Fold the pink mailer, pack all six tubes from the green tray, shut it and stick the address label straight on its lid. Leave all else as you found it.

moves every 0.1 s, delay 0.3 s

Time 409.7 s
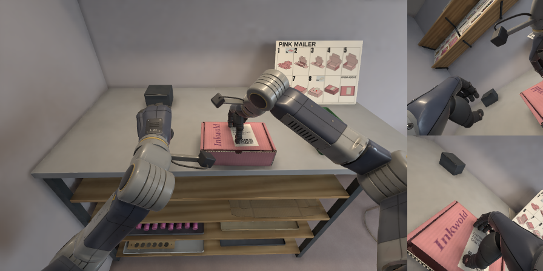C539 R527596370497600504489496599068t515505624i521588625m504588625r487589622l472590609e594574303 L476575350491564576508577436026t515474624i521433625m504433625r487432621l473430609e432621285 E499538

R500494501t499500500m501500500
R500493511e495493504
R501496520e492491506
R501501515e494497504
R500505504m499500500
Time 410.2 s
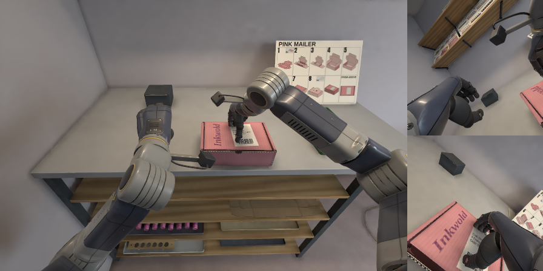C539 R527594371497600503489496599068t515505624i521588625m504588625r487589622l472590609e594574303 L476575350491564576508576436026t515474624i521433625m504433625r487432621l473430609e432621285 E499538

R500505499501500500500
R500504499
hold
hold
R500498499t501500500
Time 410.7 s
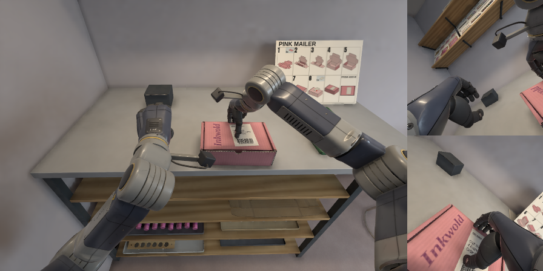C539 R527595376497600504489496599068t515505624i521588625m504588625r487589622l472590609e592573305 L476574350491564576508577436026t515474624i521433625m504433625r487432621l473430609e432621285 E499538

R500494499
R500493499
hold
hold
hold
